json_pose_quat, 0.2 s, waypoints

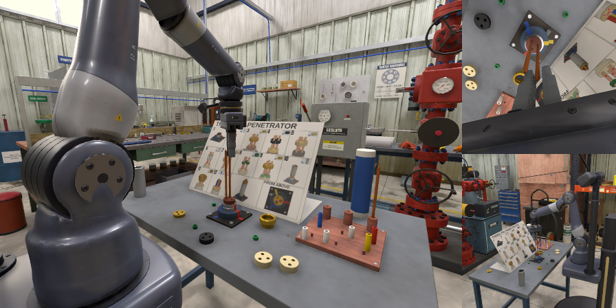R 462 42 205, 0 0 -100, 63 77 0, 12. Base. Camera -39 -364 319, 76 62 -18, 63 -78 -1
{"arm": {"position": [0.462, 0.042, 0.205], "rotation": [0.000, 0.336, 0.942, -0.001], "gripper": 0.012}, "base": [0.000, 0.000, 0.000]}

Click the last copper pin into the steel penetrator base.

{"arm": {"position": [0.462, 0.041, 0.228], "rotation": [0.001, 0.336, 0.942, -0.001]}}
